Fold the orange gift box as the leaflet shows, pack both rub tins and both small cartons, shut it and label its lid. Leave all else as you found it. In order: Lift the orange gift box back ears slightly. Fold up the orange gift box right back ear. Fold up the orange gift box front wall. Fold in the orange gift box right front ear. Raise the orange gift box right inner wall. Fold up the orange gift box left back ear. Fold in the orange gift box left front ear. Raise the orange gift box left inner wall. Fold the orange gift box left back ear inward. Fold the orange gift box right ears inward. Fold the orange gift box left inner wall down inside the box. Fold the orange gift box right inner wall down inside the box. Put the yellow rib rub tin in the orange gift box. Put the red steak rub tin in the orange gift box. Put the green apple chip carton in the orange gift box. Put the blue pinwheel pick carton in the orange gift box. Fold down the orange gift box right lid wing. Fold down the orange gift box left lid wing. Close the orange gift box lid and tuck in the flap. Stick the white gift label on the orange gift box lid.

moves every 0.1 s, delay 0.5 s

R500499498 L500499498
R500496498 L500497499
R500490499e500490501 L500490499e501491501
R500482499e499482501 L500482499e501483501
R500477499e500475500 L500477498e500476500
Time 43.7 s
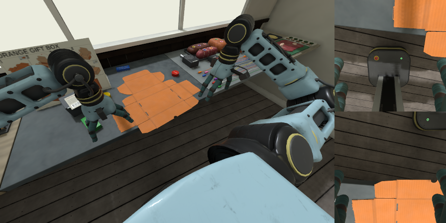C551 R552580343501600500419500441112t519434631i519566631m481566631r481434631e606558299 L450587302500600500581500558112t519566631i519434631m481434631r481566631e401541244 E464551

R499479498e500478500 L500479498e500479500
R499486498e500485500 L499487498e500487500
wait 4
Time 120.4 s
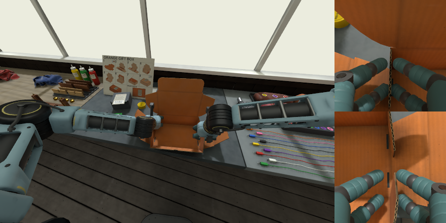C543 R543612326504592538599500489014t519485631i519515631m481516631r481484631e601527272 L485615353509565575599500489006t519511631i519489631m481493629r481507628e409555296 E506543

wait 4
R500500501501500499500
R500501504503501499500e501507503
R501503509504501499500e502513505
R501505513505500500500e502515505
R501507517506500500500
R501510518506500499500
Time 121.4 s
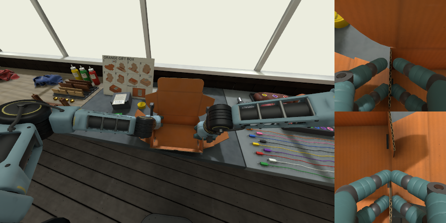C543 R543612326504592538599500489000t519495629i519507628m481507628r481493628e601527272 L485615353509565575599500489006t519511631i519489631m481493629r481507628e409555296 E506543

R501511516506500499500
R501512513
R501511509
R501509507500500500500
R500507504498500501500
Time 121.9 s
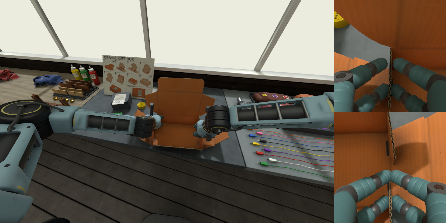C543 R543613330505590543599500488000t519495629i519507628m481507628r481493628e601530274 L485615353509565575599500489006t519511631i519489631m481493629r481507628e409555297 E506543

R500506502496500501500i500491496
R500505501496500501500
Ri500492497
hold
hold
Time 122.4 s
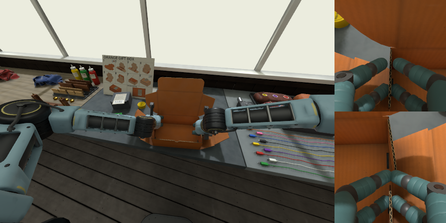C543 R544617336506588547599499488000t519495630i519507628m481507628r481493628e599533277 L485615353509565575599500489006t519511631i519489631m481493629r481507628e409555296 E506543

hold
hold
hold
Lm500506497r500494497
L500499500m500499500r500501500
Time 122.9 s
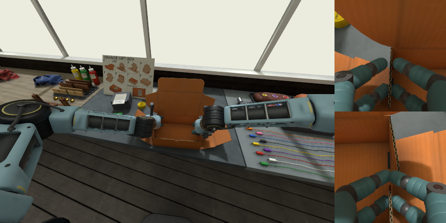C543 R544617337505590544599500488000t519494630i519505628m481507628r481493628e599533278 L485615353509565575599500489006t519511631i519489631m481493629r481507628e409555297 E506543

L500498500t500502500i500498500m500498500r500502500
L500494499t500505500i500495500m500496500r500504500
L500480496t500511500i500489500m500489501r500511501
L499465492499500500500t500515500i500484500m500482502r500518502
L494459490495500500500t500512500
L488462491489500501500r500510501
L481470493484500501500r500505501
L476476494480501501500
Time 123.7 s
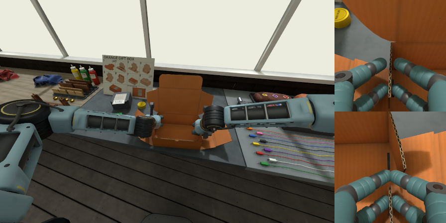C543 R544618337505590544599500488000t519495630i519506628m481507628r481493628e599534277 L485614353509566575599500489012t519514631i519486631m481489629r481510628e408554296 E506543

L474480495478501500500
L473482495477501500500m500499500r500501500e488485488
L471484496477501499500e488489488
L467485497479502498500
L459490500482503494500
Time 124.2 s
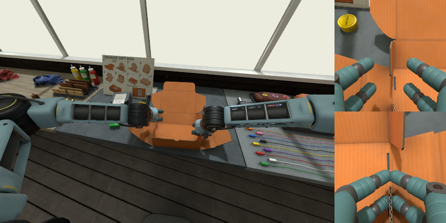C543 R544618337505590544599500488000t519495630i519506628m481507628r481493628e599534277 L480600350508574567599499489040t519528631i519472631m481473631r481527631e402547292 E506543

L450495504486504491500
L444502506489505488500
L444508507492505486500
L453516506495506484500
L464525505497506483500
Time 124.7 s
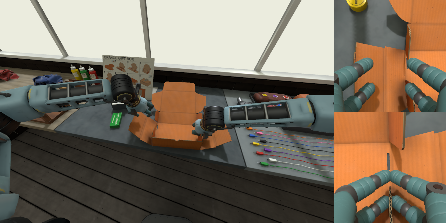C543 R544618336505590544599500488000t519495630i519506628m481507628r481493628e599534277 L470595348509590543599495488041t519528631i519471631m481472631r481528631e397543287 E506543

L479530503498505484500
L492533501499504486500
L504531500499504487500
L512529499499504489500
L518525498499503490500
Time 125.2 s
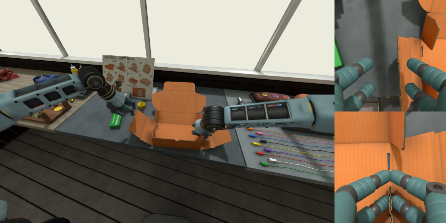C543 R544618337505590544599500488000t519495630i519506628m481507628r481493628e599534277 L450596350527592527596476483041t519528631i519471631m481472631r481528631e386549275 E506543

L521520497500503491500
L517513497
hold
L504502499500500499500
L501500499
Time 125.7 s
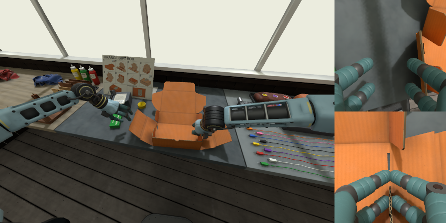C543 R544618337505590544599500488000t519495630i519506628m481507628r481493628e599534277 L446608351548585522587457478041t519528631i519471631m481472631r481528631e384555271 E506543

hold
hold
hold
hold
L501498498
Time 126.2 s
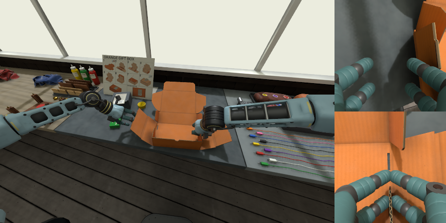C543 R544618337505590543599500488000t519495630i519506628m481507628r481493628e599534277 L452614350555581521583450476041t519528631i519471631m481472631r481528631e384557273 E506543

L502497498
hold
hold
L501499498
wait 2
Rt500486501i500510502
hold
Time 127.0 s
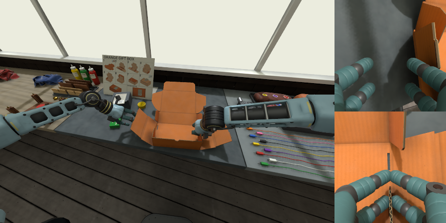C543 R544618337505590543599500488000t519495630i519506628m481507628r481493628e599534277 L452613350555581521583450476041t519528631i519471631m481472631r481528631e384557273 E506543

Rt500485501i500511502
Ri500511502
Ri500511501
Ri500510501
Ri500510500
hold
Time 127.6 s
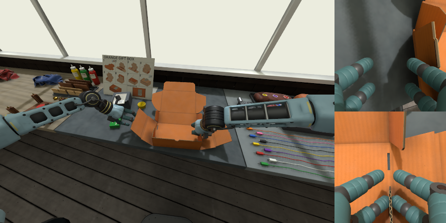C543 R544618337505590543599500488017t519481631i519515630m481507628r481493628e599534277 L452613350555581521583450476041t519528631i519471631m481472631r481528631e384557273 E506543

hold
hold
R501501499496500500500 L497493499500499502500t500494500i500506500m500505500r500494500
R501501500492500501500 L494485500501499505500t500488500i500512500m500511500r500488500e499492500
R501502501489500501500 L488473500501498509500t500488500i500512500m500511500r500488500e499488498
